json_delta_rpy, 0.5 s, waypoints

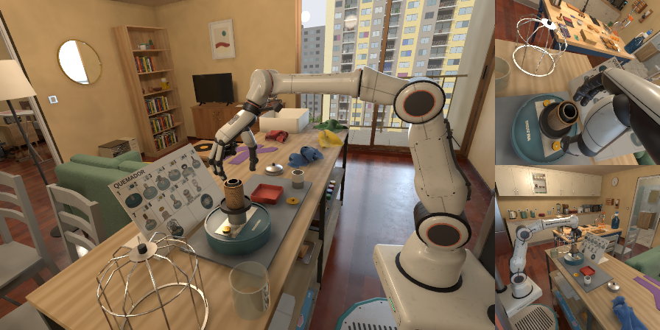R 651 -72 1081, -2 -1 -100, 86 51 -2, 84, tips 21 14 177, 34 119 178, 9 119 178, -14 57 94, -30 56 85. Camera 455 656 1426, 20 -89 -40, -98 -18 -8

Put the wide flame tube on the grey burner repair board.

{"arm": {"position": {"x": 17.6, "y": 18.7, "z": -9.3}, "rotation": {"roll": 0.1, "pitch": -1.4, "yaw": -4.0}, "thumb": {"thumb_x": 0.1, "thumb_y": 0.1, "thumb_z": 0.0}, "index": {"index_x": 0.0, "index_y": 0.2, "index_z": 0.0}, "middle": {"middle_x": 0.0, "middle_y": 0.2, "middle_z": 0.0}, "little": {"little_x": 0.3, "little_y": 0.0, "little_z": 0.2}}}
